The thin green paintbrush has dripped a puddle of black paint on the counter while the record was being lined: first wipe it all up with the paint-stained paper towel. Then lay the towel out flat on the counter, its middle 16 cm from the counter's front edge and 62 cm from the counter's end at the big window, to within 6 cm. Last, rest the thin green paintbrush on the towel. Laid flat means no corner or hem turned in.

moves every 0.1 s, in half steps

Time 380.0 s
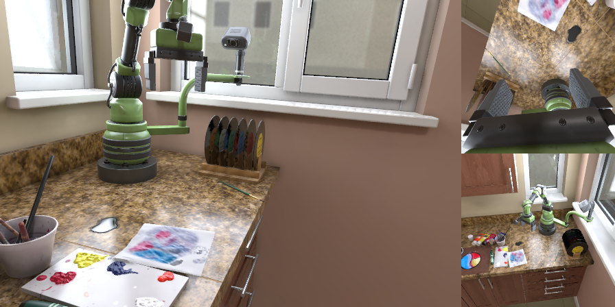C515 R471511409500600500412500453094

hold
R500506496500506500500
R500516490500518500500
R503534480500536500500
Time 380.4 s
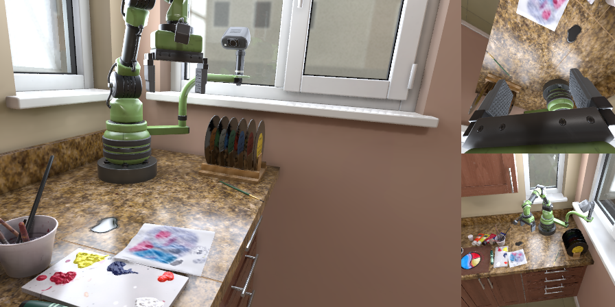C515 R471512408500600500409500458094

R503550472500556500500
R504566464500570500500
R504574458500580500500
R506578456500584500500
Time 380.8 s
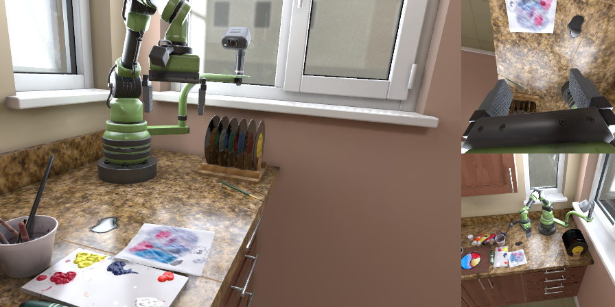C515 R472523401500600500400500497094

R506580454500588500500
R506580454498588500500
R506580454498588500500
R506580454498588500500
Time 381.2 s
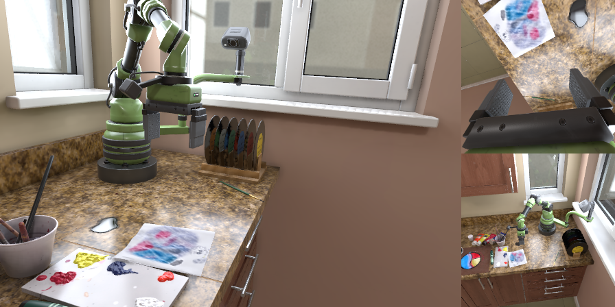C515 R473537394500600500412500547094

R504580452500588500497
R504580452500588500500
R506580454500588500500
R506580454498588500500
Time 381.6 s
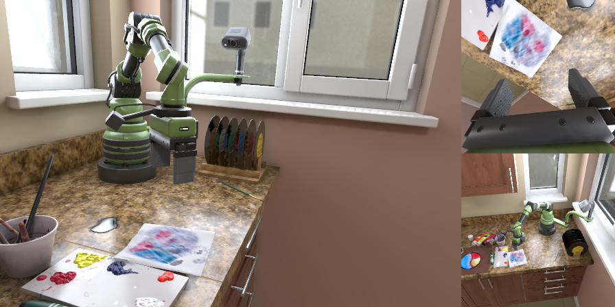C515 R473551386500600501447499585091

R506578454498588500500
R506576454498584500500
R504572458498580500500
R504562464498568500500
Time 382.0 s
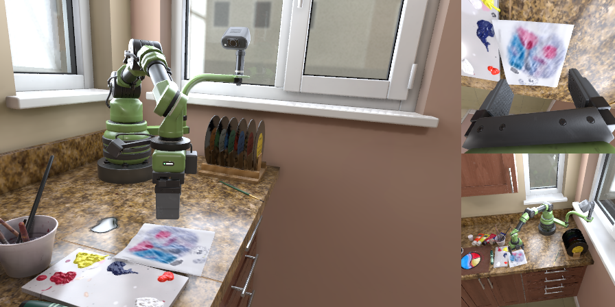C515 R474564378500600500493500600091

R503546472498552500500
R503530482500534498500
hold
hold
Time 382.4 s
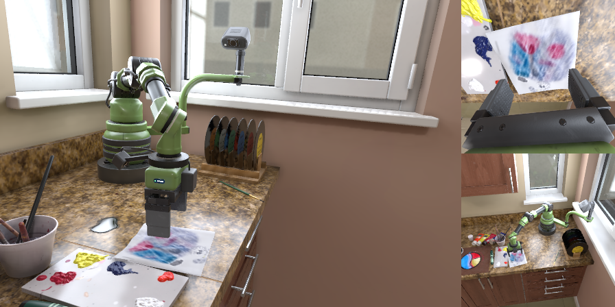C515 R474569376500600501513499599091

hold
R500502500
R502520502
R502540504
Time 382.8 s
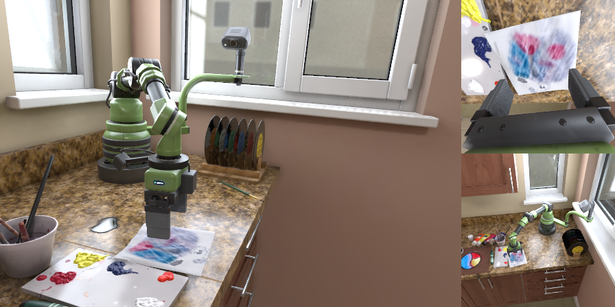C515 R474570376500600500513500599091

R502558504
R502562504
R502556502
R502546502
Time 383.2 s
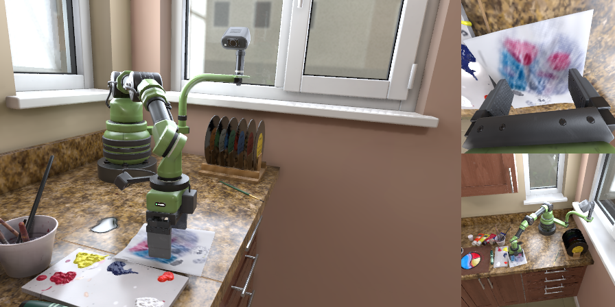C515 R475579376500600501513499599091

R500528502
R500514500
R500504500500500500497
R500504500500500500496
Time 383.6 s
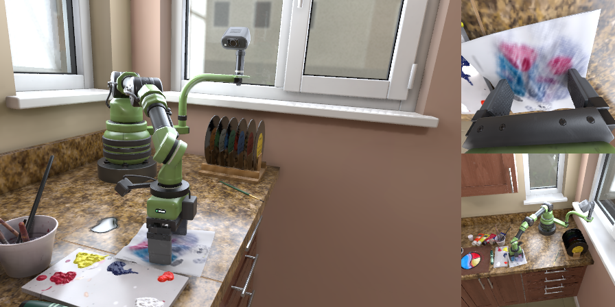C515 R475583376500600500513500599087

hold
R500504502500500500503
hold
hold
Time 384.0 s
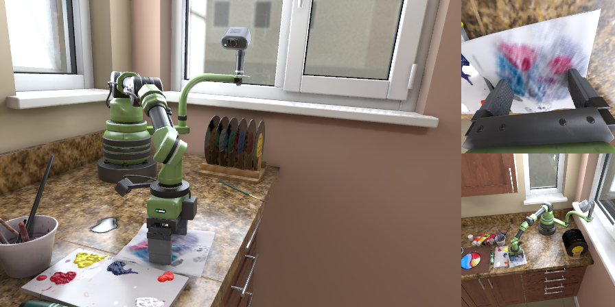C515 R475583376500600500513500599090

hold
hold
R490504512500506500495
R477504523500512500490
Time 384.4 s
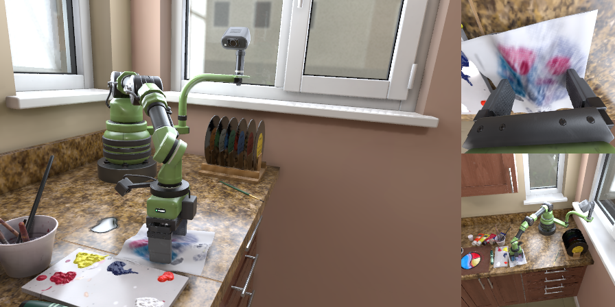C515 R474583377501600500514500599080

R467504535500518500500
R462504540500522502496
R462504542500522502500
R466504539502520502500
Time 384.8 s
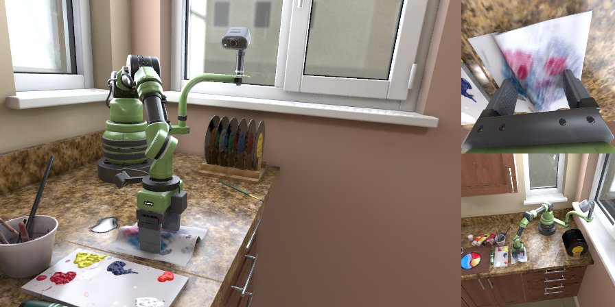C515 R469583383500600500526500597076

R477504525
R487504513500506500500
hold
hold
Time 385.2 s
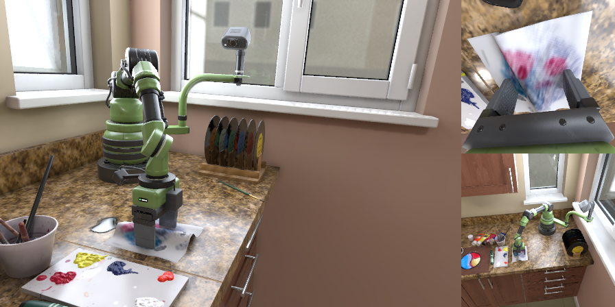C515 R467583386500600500530500596076

hold
hold
R484504505
R470504509
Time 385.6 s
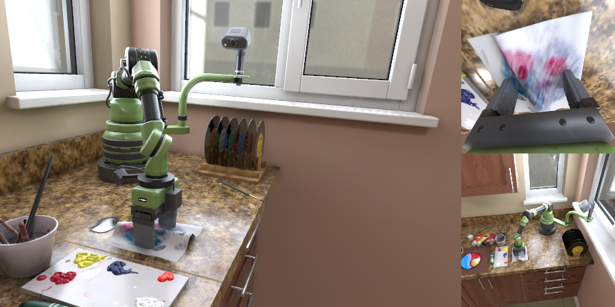C515 R466583386500600500530500596076

R455504512
R451504514
R451504516
R453504518
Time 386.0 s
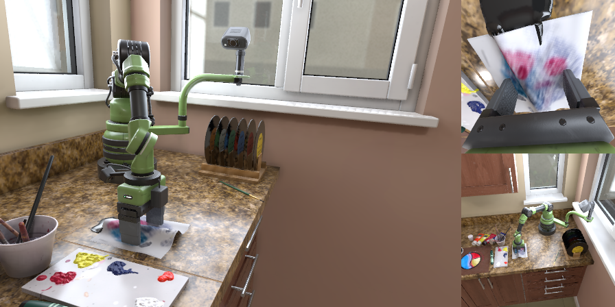C515 R458583388501600500530500596076

R457504522
R461504524
R467504527
R471504529
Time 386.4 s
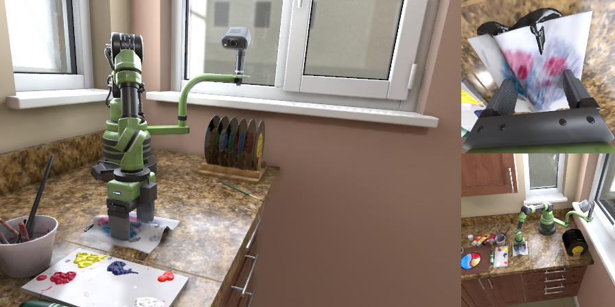C515 R452583392501600500530500596076

R473504531
R471504531
R471504531
R469504527
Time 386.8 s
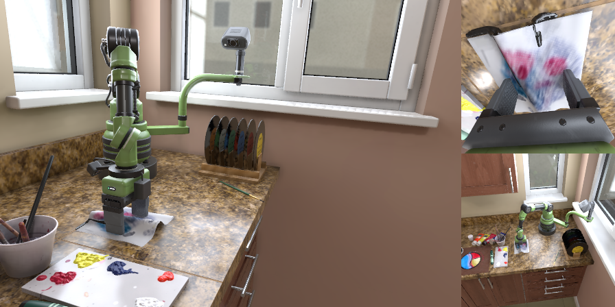C515 R448583397500600500530500595076

R467504523
R463504518
R461504514
R460504510
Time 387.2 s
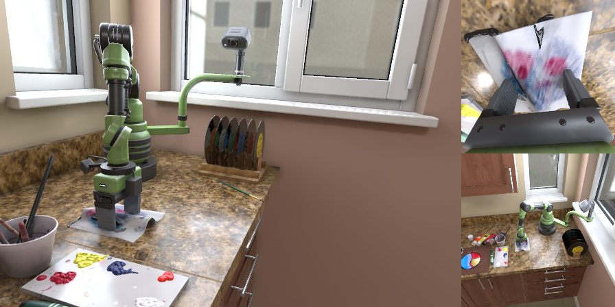C515 R443583400500600500530500595076

R460504508
R460504504500500500504
R462504500
R466504499500500500506
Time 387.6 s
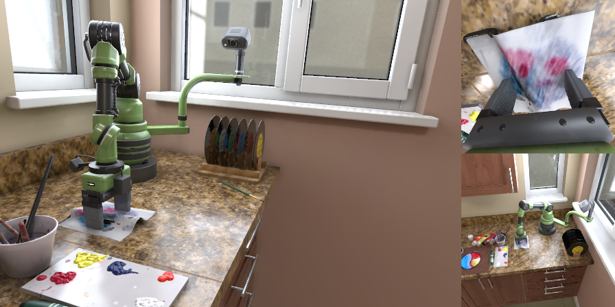C515 R436583400501600500530500595085

R470504497
R474504495500500502506
R474504493
R476504493
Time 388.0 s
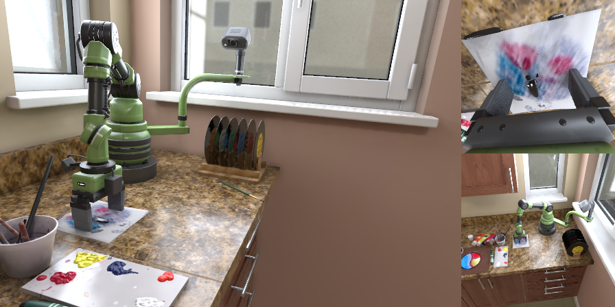C515 R432583400500600500530500595091

R482504495
hold
hold
hold
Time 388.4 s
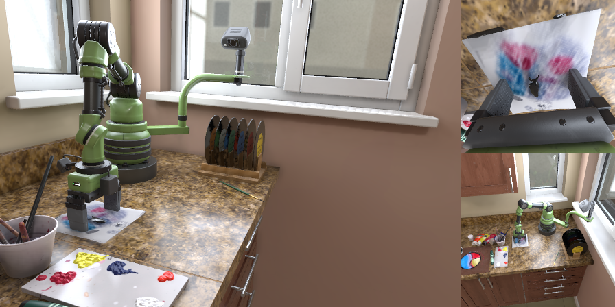C515 R430583399500600500530500595091

R498504500
hold
hold
hold
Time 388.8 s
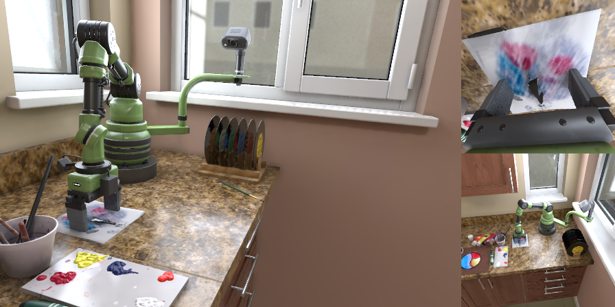C515 R430583399500600500530500595091

hold
R498504500500476500500
R498504500500450500500
R498504500500428500500
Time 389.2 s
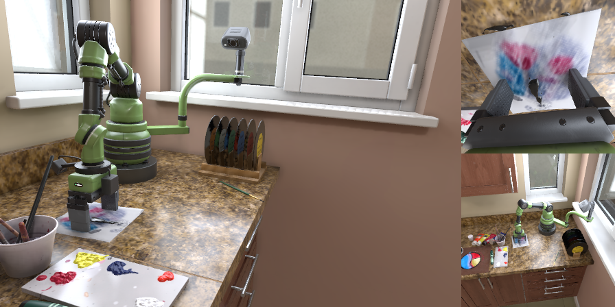C515 R430583399500600500514500599091

R500504500500420500500
R500504500500416500500
R500504502500414500500
R500504502500414500500
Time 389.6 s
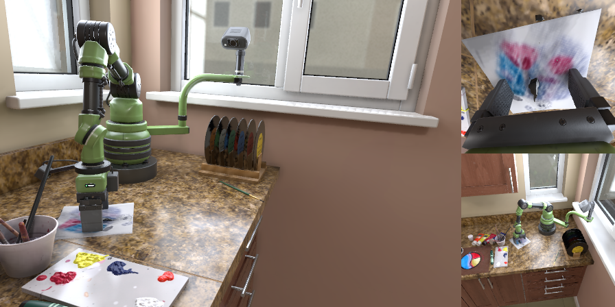C515 R430583399500600500467500594091

R502504502500414500500
R504504504500416500500
R506504504500416500500
R508504506500414500500
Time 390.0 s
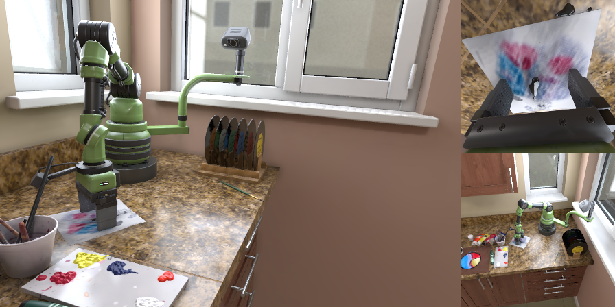C515 R431583399500600500427500568091

R512504505500416500500
R520504501500426500500
R532504497500440500500
R546504492500458500500
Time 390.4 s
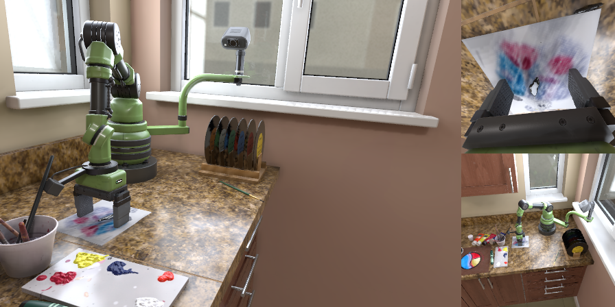C515 R434583399500600500406500533091

R557504488500474500500
R563504487500484500500
R565504485500490500500
R567504485500492500500
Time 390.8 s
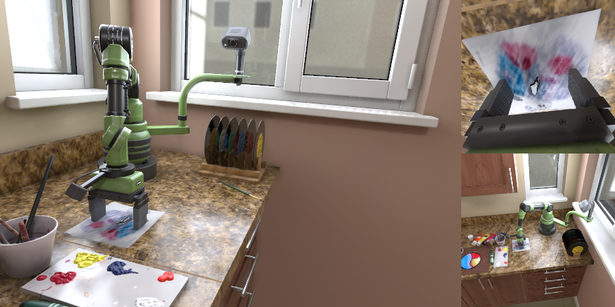C515 R444583397500600500403500524091

R567504483500492500500
R567504483500490500500
R565504483500490500500
R565504485500492500500
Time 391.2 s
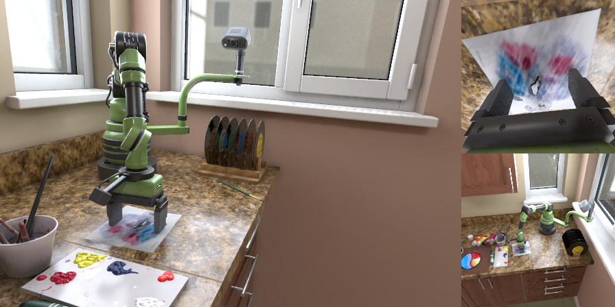C515 R455583393500600500402500519091

R565504485500492500500
R567504485500492500500
R567504483500490500500
R567504483500492500500
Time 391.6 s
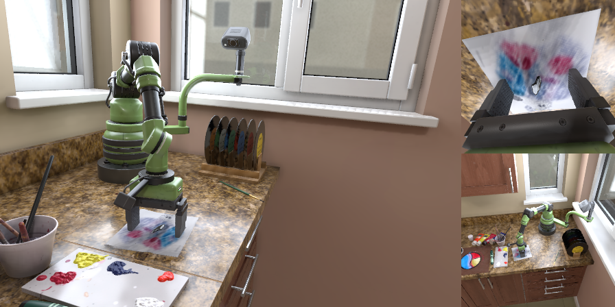C515 R466583390500600500401500514091

R565504483500492500500
R559504484500492500500
R551504488500492500500
R534504491
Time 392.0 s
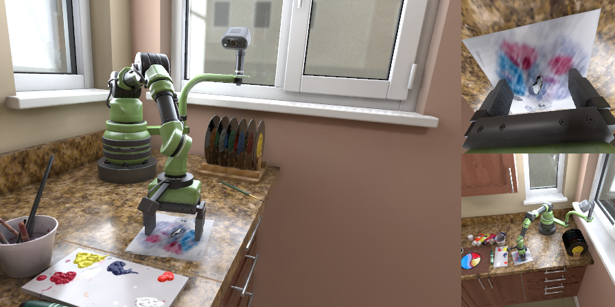C515 R476583388500600500400500510091

hold
hold
hold
hold
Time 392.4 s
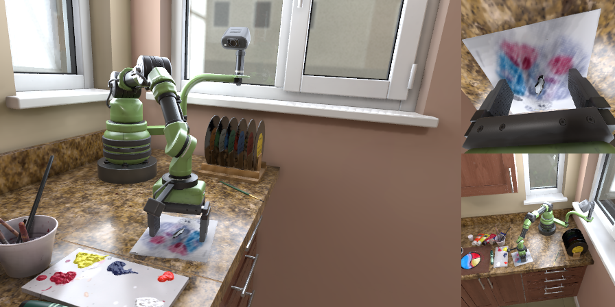C515 R477583387500600500400500509091

hold
hold
hold
hold
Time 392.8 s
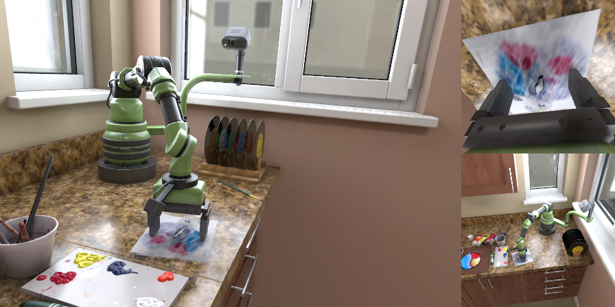C515 R477583387500600500400500509091

hold
hold
hold
hold
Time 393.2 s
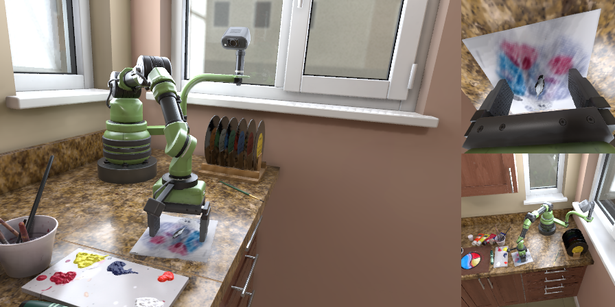C515 R477583387500600500400500509091

hold
hold
hold
hold
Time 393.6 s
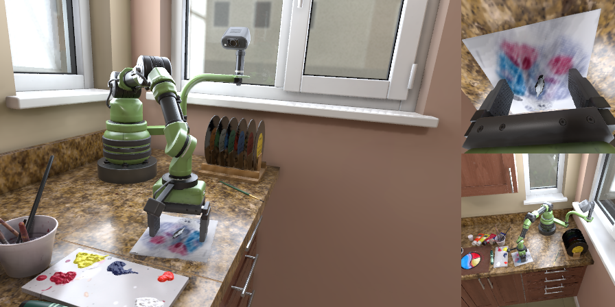C515 R477583387500600500400500509091

R504504504502500500492
R508504506502500500490
R510504510500500500495
R509504512500500500495
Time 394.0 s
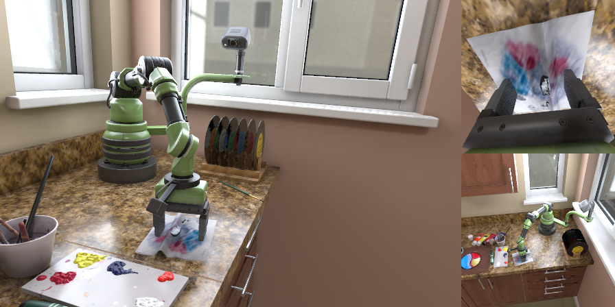C515 R479583388500600500400500509076

R509504516
R511504518
R513504523
R515504525
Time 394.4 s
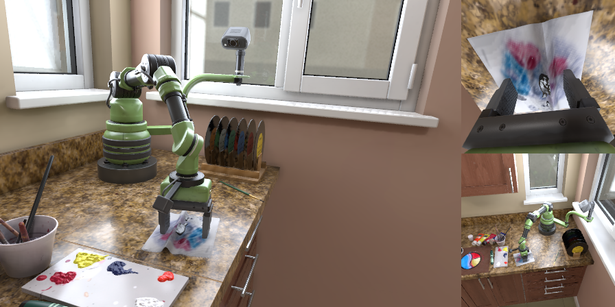C515 R481583391500600500400500509076

R517504529
R517504529
R517504531
R517504529
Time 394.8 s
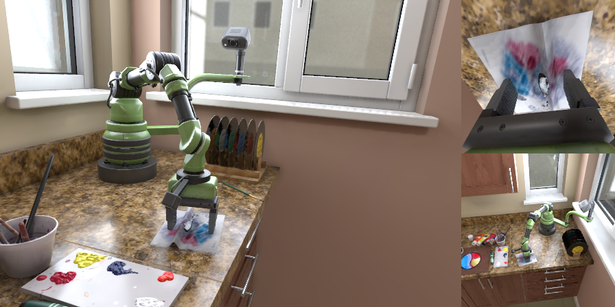C515 R484583395500600500400500509076

R515504523
R511504516500500500504
R509504512
R508504510500500500504
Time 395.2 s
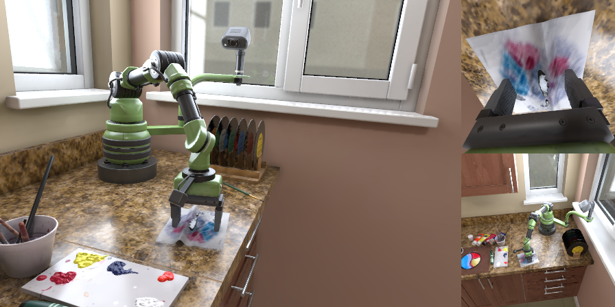C515 R486583398500600499400500509084

R510504506
R510504504502500500505
R510504502
R508504500
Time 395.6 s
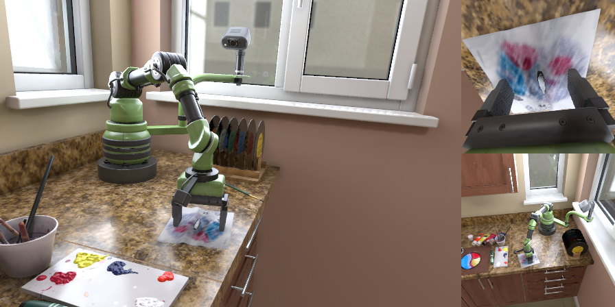C515 R487583399500600500400500509089

R506504494
R503504486
R497504478
R489504474500500500503
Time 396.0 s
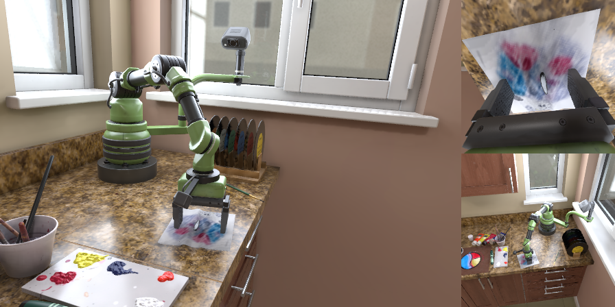C515 R488583396500600500400500509089

R483504471500500500503
R479504471
R475504473500500500497
R473504477
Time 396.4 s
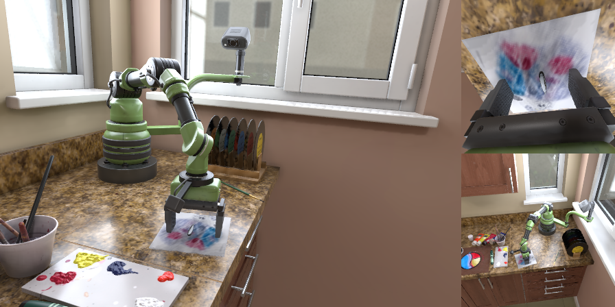C515 R484583392500600500400500509088

R469504479
R469504481
R469504481
R471504483
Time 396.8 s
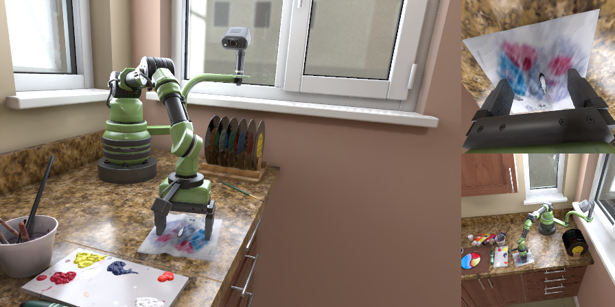C515 R480583389500600500400500509088

R478504489
R486504495500500500503
hold
hold
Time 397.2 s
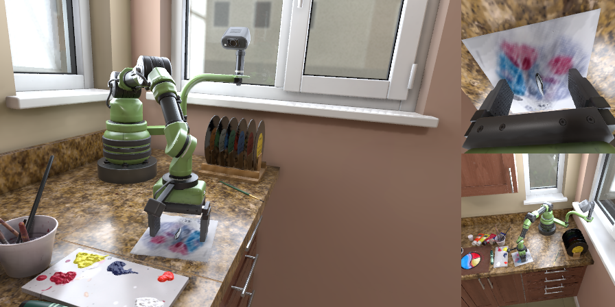C515 R478583388500600500400500509091

R498504500
hold
hold
hold
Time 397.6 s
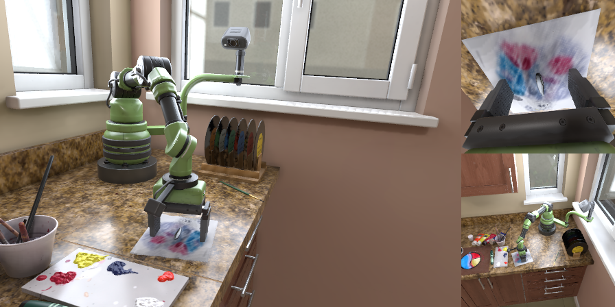C515 R478583387500600500400500509091

hold
hold
hold
hold
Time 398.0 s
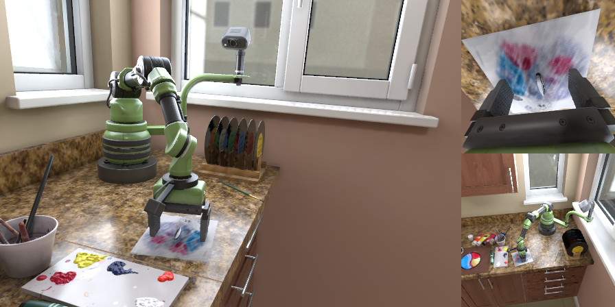C515 R478583387500600500400500509091

hold
R492504502500526500495
R488504505500552500490
R482504507500576500500
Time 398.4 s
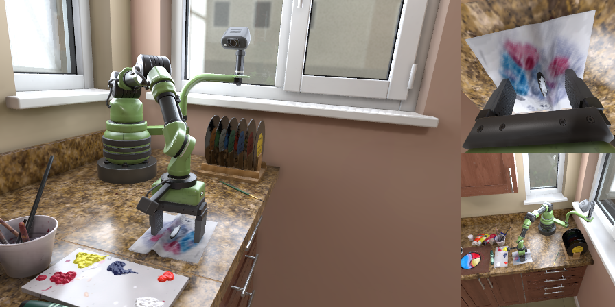C515 R476583388500600500403500525081

R480504509500582500495
R480504509500586500500
R478504511500582500500
R472504511500564500500
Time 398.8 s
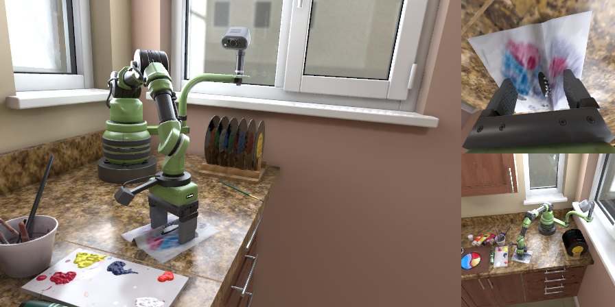C515 R473583389500600500426500567076

R465504513500544500500
R459504514502528500500
R455504516500522500500
R455504516500518500500
